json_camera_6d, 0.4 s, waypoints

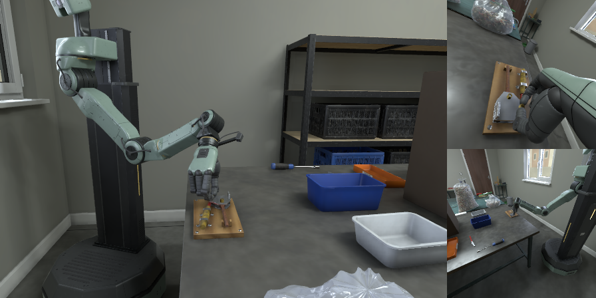R -36 154 831, 11 99 13, -31 15 -94, 0, tips 22 42 128, 24 70 131, 8 52 90, -13 48 79. Base. Camera 361, 1 -98 -22
{"arm": {"position": [-0.036, 0.154, 0.831], "rotation": [0.944, -0.061, -0.325, -0.313, 0.154, -0.937], "gripper": 0.000, "thumb": [0.022, 0.042, 0.128], "index": [0.024, 0.070, 0.131], "middle": [0.008, 0.052, 0.090], "ring": [-0.013, 0.048, 0.079]}, "base": [0.000, 0.000, 0.000]}

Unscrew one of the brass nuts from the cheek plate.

{"arm": {"position": [-0.035, 0.154, 0.829], "rotation": [0.953, -0.139, 0.268, 0.282, 0.092, -0.955], "gripper": 0.000, "thumb": [0.024, 0.056, 0.121], "index": [0.027, 0.055, 0.123], "middle": [0.008, 0.052, 0.083], "ring": [-0.013, 0.048, 0.073]}, "base": [0.000, 0.000, -0.001]}
